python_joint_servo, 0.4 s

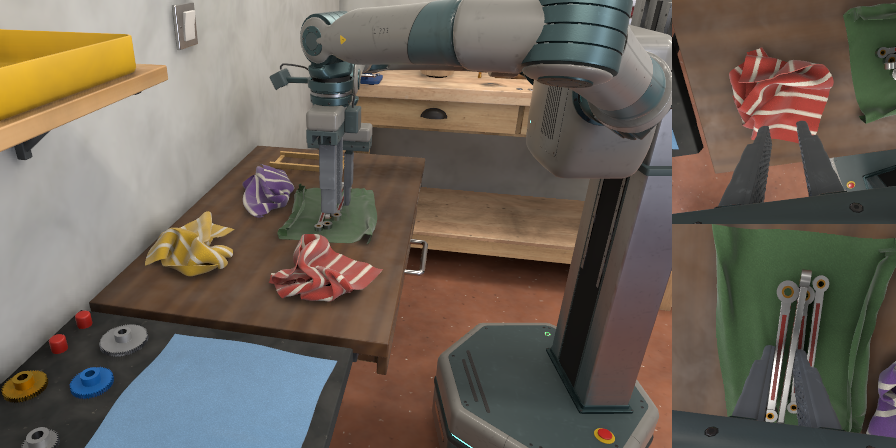R joints 91 6 -90 89 -89 90 4, 578 80 848, 0 0 -100, 98 -19 0, 22. L joints 123 50 -121 100 110 -83 31, 595 345 961, -1 0 -100, -22 -98 0, 30. Torso joints 591. Base. Camera 594 1177 1333, -1 -89 -45, -100 1 1
right.servo_j([1.583, 0.104, -1.576, 1.551, -1.559, 1.567, 0.071])
right.gripper.move(0.022)
left.servo_j([2.154, 0.878, -2.108, 1.753, 1.917, -1.446, 0.536])
left.gripper.move(0.030)
torso.move(0.591)
base.move(0.000, 0.000, 0.000)

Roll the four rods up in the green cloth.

right.servo_j([1.578, 0.107, -1.577, 1.491, -1.567, 1.560, -0.051])
right.gripper.move(0.013)
